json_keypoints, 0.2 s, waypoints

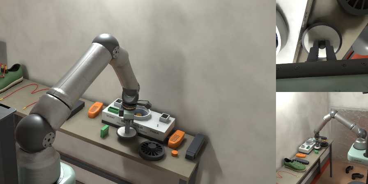R 625 -38 54, 0 0 -100, -89 -45 0, 16. Base. Camera -631 -595 975, 82 34 -46, 43 -90 10
{"arm": {"points": [624.9, -37.6, 173.6, 641.5, -29.6, 53.7, 609.3, -45.8, 53.6]}, "base": [0.0, 0.0, 0.000]}

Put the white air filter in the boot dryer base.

{"arm": {"points": [626.4, -37.5, 221.6, 635.0, -32.1, 101.7, 617.3, -41.9, 101.6]}, "base": [0.0, 0.2, 0.000]}
